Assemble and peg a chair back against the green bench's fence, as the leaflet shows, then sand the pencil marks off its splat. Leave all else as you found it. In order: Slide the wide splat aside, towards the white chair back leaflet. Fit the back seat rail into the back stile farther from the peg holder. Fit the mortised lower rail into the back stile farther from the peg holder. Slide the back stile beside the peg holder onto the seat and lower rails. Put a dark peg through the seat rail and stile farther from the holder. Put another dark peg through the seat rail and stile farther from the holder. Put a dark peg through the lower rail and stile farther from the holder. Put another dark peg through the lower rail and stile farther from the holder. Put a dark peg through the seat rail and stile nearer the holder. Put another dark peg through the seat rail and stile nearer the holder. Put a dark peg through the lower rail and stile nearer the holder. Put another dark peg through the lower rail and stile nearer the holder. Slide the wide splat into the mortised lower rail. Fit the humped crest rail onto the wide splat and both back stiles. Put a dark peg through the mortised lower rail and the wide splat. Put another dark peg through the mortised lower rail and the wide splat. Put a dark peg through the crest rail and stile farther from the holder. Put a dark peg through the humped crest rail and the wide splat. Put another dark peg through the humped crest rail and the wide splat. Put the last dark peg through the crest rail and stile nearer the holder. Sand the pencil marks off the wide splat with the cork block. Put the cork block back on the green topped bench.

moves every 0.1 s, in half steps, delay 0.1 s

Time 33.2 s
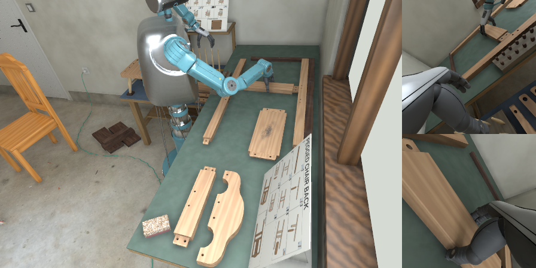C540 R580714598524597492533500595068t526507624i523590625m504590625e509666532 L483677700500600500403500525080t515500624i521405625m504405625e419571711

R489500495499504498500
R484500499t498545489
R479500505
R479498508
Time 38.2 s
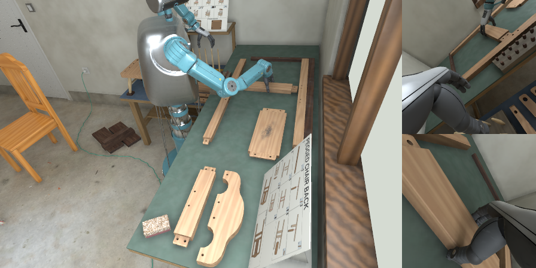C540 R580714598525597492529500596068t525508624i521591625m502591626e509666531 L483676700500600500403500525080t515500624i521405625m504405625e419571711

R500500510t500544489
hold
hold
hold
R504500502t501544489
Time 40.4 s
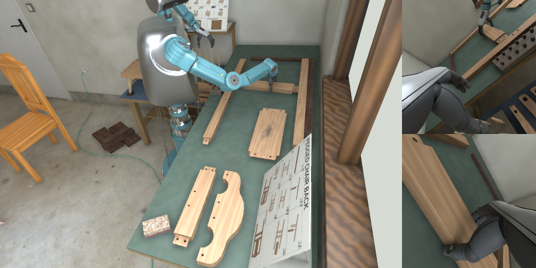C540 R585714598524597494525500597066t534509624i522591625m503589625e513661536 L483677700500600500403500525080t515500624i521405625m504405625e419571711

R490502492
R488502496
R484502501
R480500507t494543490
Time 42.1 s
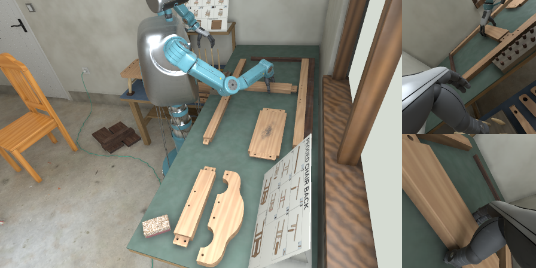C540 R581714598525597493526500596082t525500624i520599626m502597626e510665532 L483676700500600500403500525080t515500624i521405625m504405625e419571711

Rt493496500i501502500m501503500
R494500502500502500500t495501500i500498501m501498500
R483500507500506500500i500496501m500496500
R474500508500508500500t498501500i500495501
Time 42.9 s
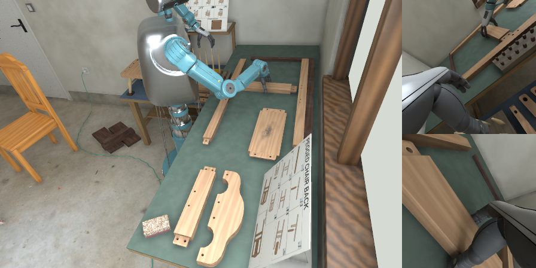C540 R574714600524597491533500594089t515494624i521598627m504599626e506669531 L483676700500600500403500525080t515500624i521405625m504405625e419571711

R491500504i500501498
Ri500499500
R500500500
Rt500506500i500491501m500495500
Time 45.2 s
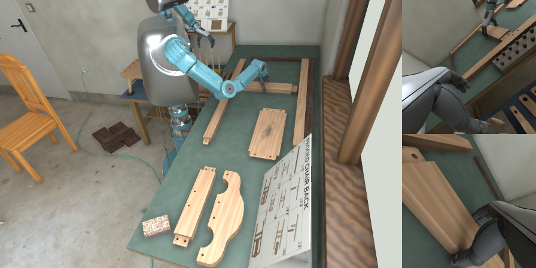C540 R573714600524597491532501595068t516505625i521588625m503589625e505670531 L483676700500600500403500525080t515500624i521405625m504405625e419571711

R508500504t501545491i500469496m501484498
hold
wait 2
R504500499
R509500499
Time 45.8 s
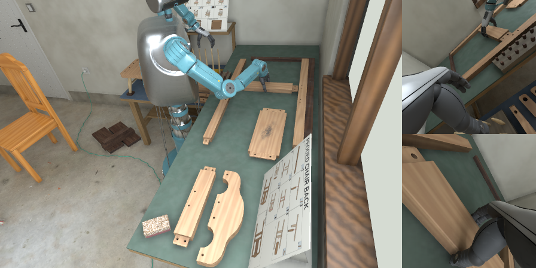C540 R574714601525597491532500595068t516505625i521588625m504589625e506669532 L483676700500600500403500525080t515500624i521405625m504405625e419571711

R514500495t500545490
R515500494
R519500492
R528500488
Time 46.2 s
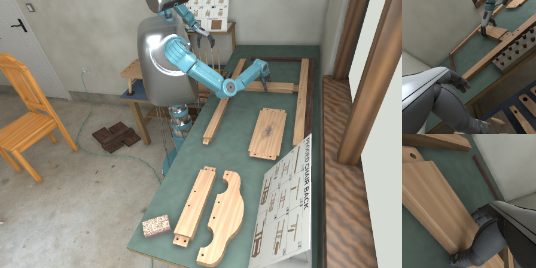C540 R576714601524597492532500595068t517505625i522588625m504589625e507668532 L483676700500600500403500525080t515500624i521405625m504405625e419571711

R536500485
R543500482t500546490i497470496
R547502480
R545500481
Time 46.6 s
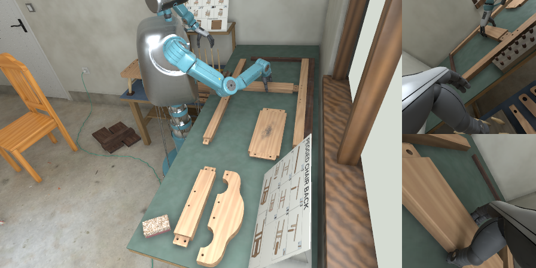C540 R578714600523597492531500595068t523505625i524588625m505588625e509666533 L483676700500600500403500525080t515500624i521405625m504405625e419571712

R537500484
R529500485499502496500
R524500486499502496500
hold
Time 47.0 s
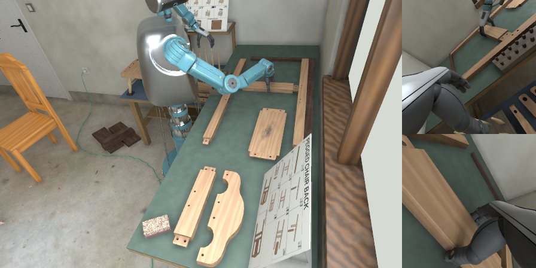C540 R581714599523597493530500595068t527505624i523588625m505588625e510664534 L483676700500600500403500525080t515500624i521405625m504405625e419571712

R522500487
R515500490
R507500493
R498500497
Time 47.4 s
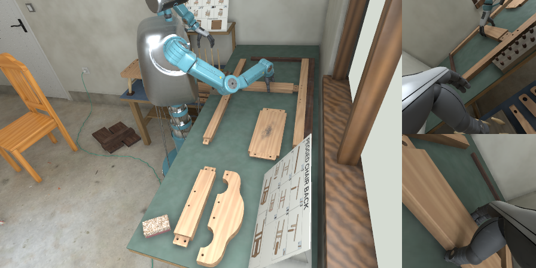C540 R581714599524597493530500595068t527505624i523588625m505588625e510665534 L483676700500600500403500525080t515500624i521405625m504405625e419571711

R492500499
R484500501t496545490
R479500505
R475500510
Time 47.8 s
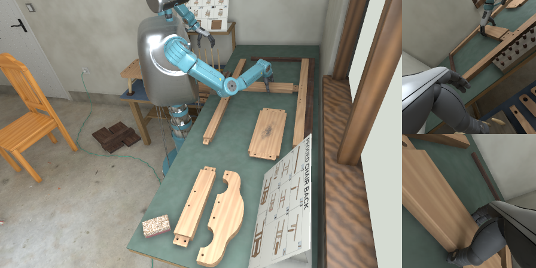C540 R579714599525597492531500595068t522505625i521588625m503589626e509667532 L484676700500600500403500525080t515500624i521405625m504405625e419571711

R475500510
R477500509
R476500507t500545490
R474498508
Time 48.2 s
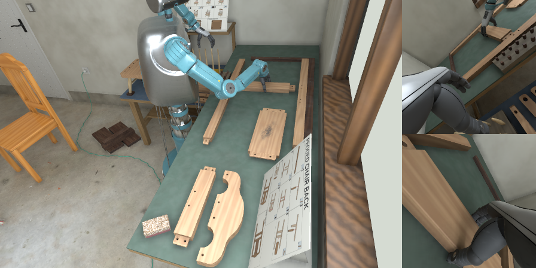C540 R574714601525597492531500595068t522505625i521588625m503589626e506669531 L484676700500600500403500525080t515500624i521405625m504405625e419571711

R474498508
R483500507
hold
Rt502545490
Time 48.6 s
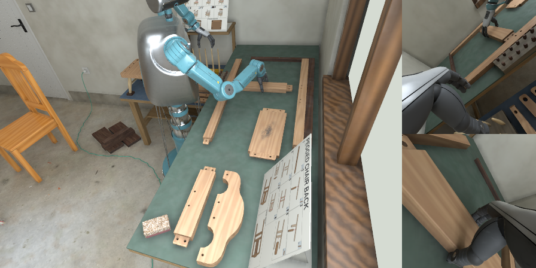C540 R571714602525596492531500595068t522505625i521588625m503589626e504671531 L484676700500600500403500525080t515500624i521405625m504405625e419571711

hold
hold
R496498498
R497500495
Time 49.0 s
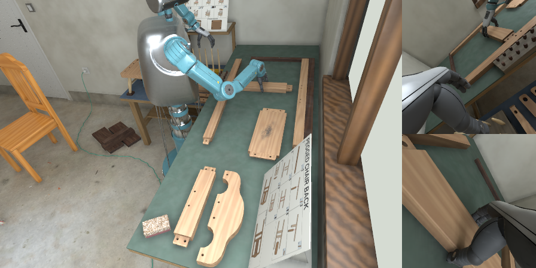C540 R571714602525597492531500595068t522505625i521588625m503589626e504670531 L484676700500600500403500525080t515500624i521405625m504405625e419571711

R498500494
hold
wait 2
R500500503
R501500504
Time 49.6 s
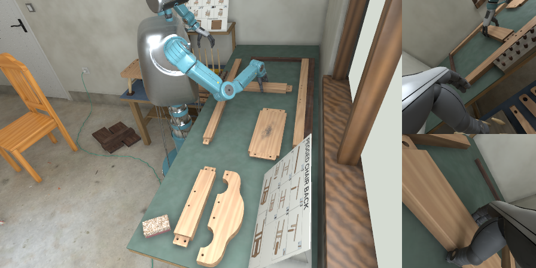C540 R571714601525597492531500595068t524505625i521588625m503589626e504671530 L483676700500600500403500525080t515500624i521405625m504405625e419571711

R501500504
hold
R501500504
hold
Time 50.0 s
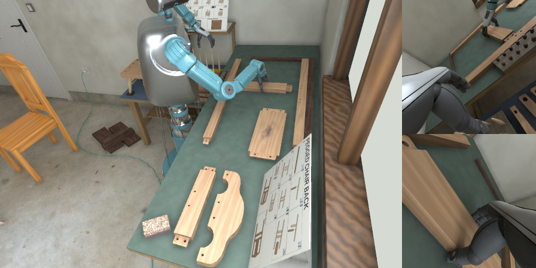C540 R571714601525597492531500595068t524505624i521588625m503589626e504670530 L483676700500600500403500525080t515500624i521405625m504405625e419571711

Rt501545490m501484497
R503500500
R507500500
R513500498
R517500496
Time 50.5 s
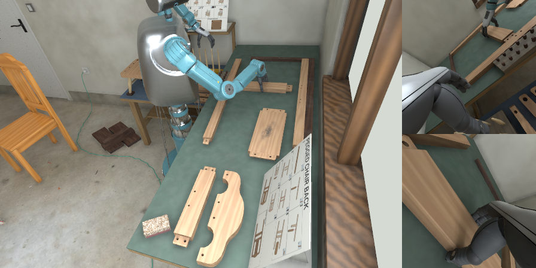C540 R571714602524597492531500595068t525505624i521588625m503588625e505670531 L483676700500600500403500525080t515500624i521405625m504405625e419571711

R520500493
R523500491
R526500492
R526500492
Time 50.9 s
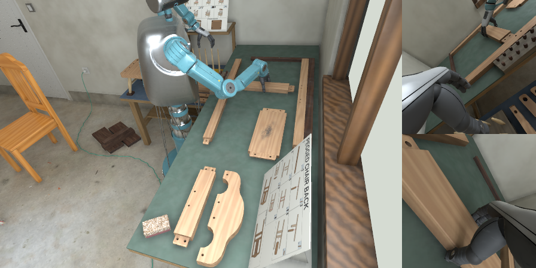C540 R575714600524597492531500595068t527505624i521588625m503588625e507668532 L483676700500600500403500525080t515500624i521405625m504405625e419571711

R526500492
R521500492
R512500496
hold
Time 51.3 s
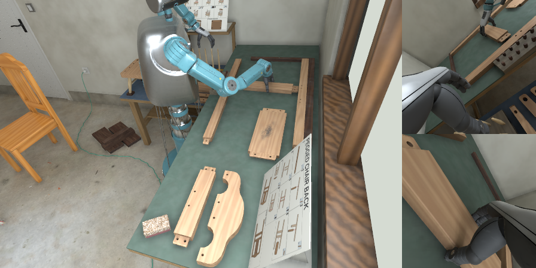C540 R580714599524597492531501595068t527505624i521588625m503588625e509666533 L483676700500600500403500525080t515500624i521405625m504405625e419571711

R502500499
Rt496545491
R500500500
R494500502
R489500505
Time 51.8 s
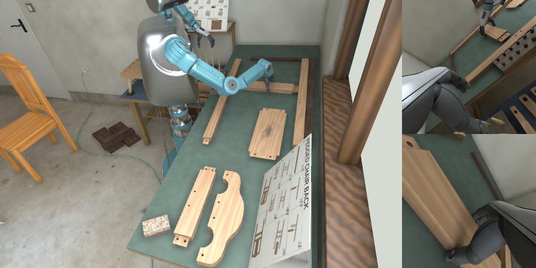C540 R581714599524597492531500595068t527505624i521588625m503588625e509666533 L483676700500600500403500525080t515500624i521405625m504405625e419571711

R485500506
R485500506
R490500502
hold
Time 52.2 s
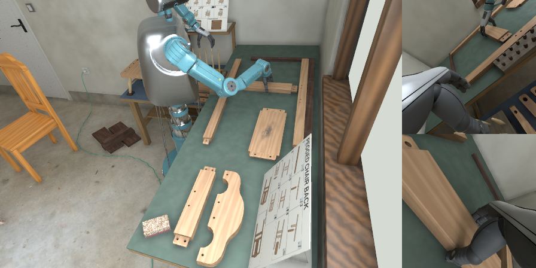C540 R578714600525597492531500595068t525505624i521588625m503588625e508667532 L483676700500600500403500525080t515500624i521405625m504405625e419571711

hold
hold
R504500502
R510500503
R510500503
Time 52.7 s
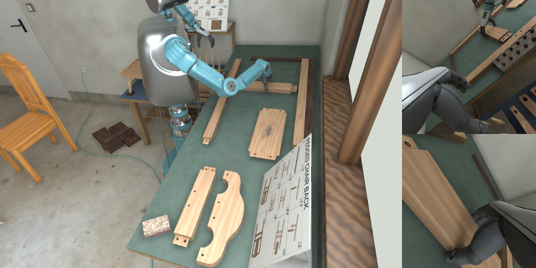C540 R578714600524597492531500595068t525505624i521588625m503588625e508667533 L483676700500600500403500525080t515500624i521405625m504405625e419571711

hold
hold
hold
R508500497
R514500495
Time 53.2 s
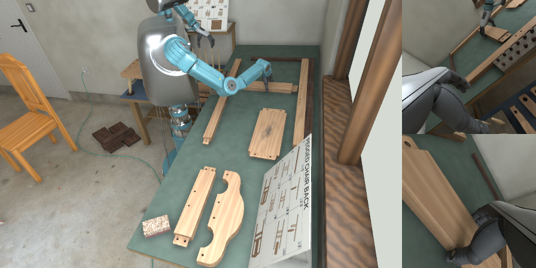C540 R579714600524597492531500595068t525505624i521588625m503588625e509666533 L483676700500600500403500525080t515500624i521405625m504405625e419571711

R521500492t497545491
R523498491
R525500487500498500500
R525500487
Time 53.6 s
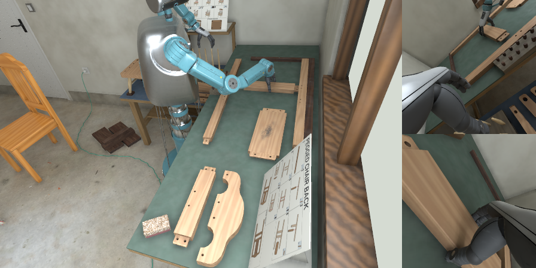C540 R583714598524597492531500595068t525505624i521588625m503588625e510664534 L483676700500600500403500525080t515500624i521405625m504405625e419571711

R527498486502498499500
R524498488502498499500
R516500491
hold
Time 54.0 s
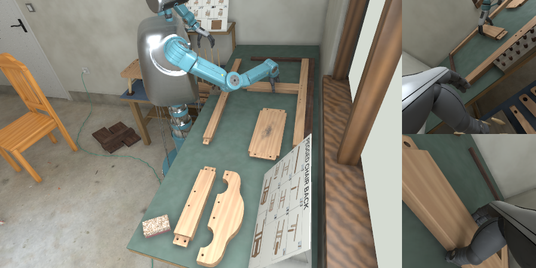C540 R588714596524597492529500596068t526505624i521588625m503588625e513661536 L483676700500600500403500525080t515500624i521405625m504405625e419571711

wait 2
Rt497535495i500477498m501489498
Rt498512500i500492500m500496500
Rt500499500i500501500m500501500
R503500498t500499500m500501500
Rt499499500i499502500m500502500
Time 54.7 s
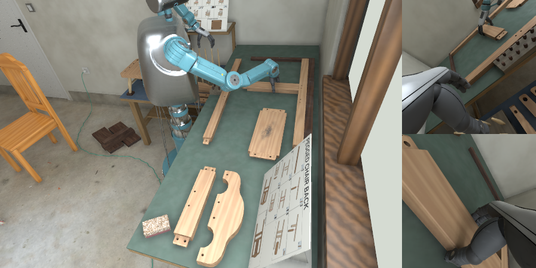C540 R588714596524597492529500596070t526504624i521589625m503589626e513661536 L483676700500600500403500525080t515500624i521405625m504405625e419571711

Rt499498500i499502500m500502500
Rt498494500i500505500m500505500
Rt494490500i500511500m500510500
Rt492493500i500509500m501508500
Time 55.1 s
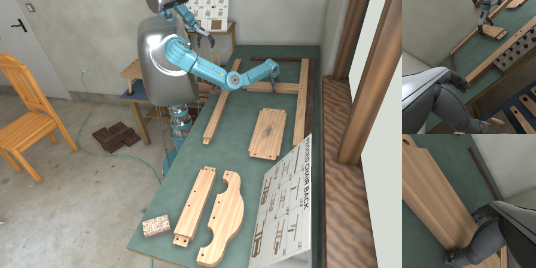C540 R589714595525597492530500596076t526501624i521593625m503592625e513661536 L483676700500600500403500525080t515500624i521405625m504405625e419571711

Rt492497500i500503500m501504500
R498494501i500497500m501500500
R500468500t497501500m500499500
R499438498
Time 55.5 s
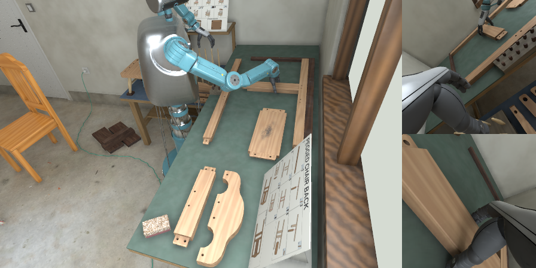C540 R589714596525597493530500596090t517494624i521599626m504599626e513661536 L483676700500600500403500525080t515500624i521405625m504405625e419571711

R492420486500502500500
R480420468500508500500
R459450434500516500500
R441482402498522501500
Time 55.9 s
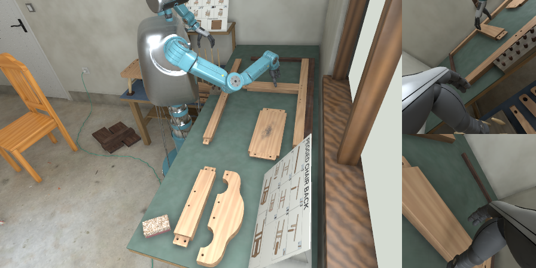C540 R587699593525597492532500595089t516495624i521598625m504599626e514660529 L483676700500600500403500525080t515500624i521405625m504405625e419571711

R431500387500526503500
R430502386501526502500
R431502387500526500500
R431502387498526501500
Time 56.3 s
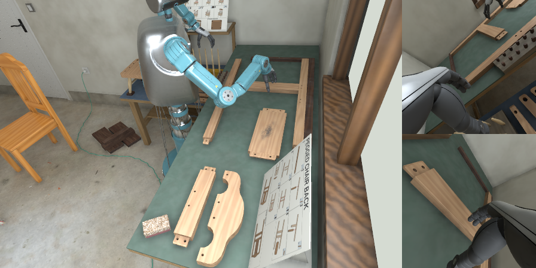C540 R573696571523596488548499588089t516495624i521598625m504599626e502667507 L483676700500600500403500525080t515500624i521405625m504405625e419571711

R431502387500526503500
R430502386500526503500
R430502386500528503500
R430502386498528501500
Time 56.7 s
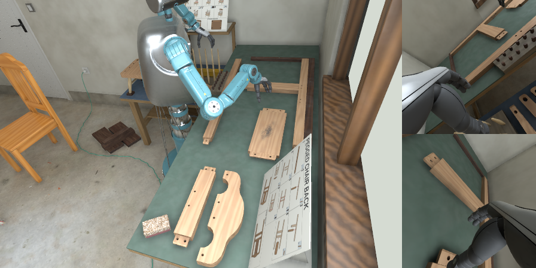C540 R558696547520597484564500577089t516495624i521598625m504599626e484665486 L483676700500600500403500525080t515500624i521405625m504405625e419571711

R433502391500526500500
R435502397500524500500e404436433
R436500398498524501500e391470466
R437500395498524501500e377492491
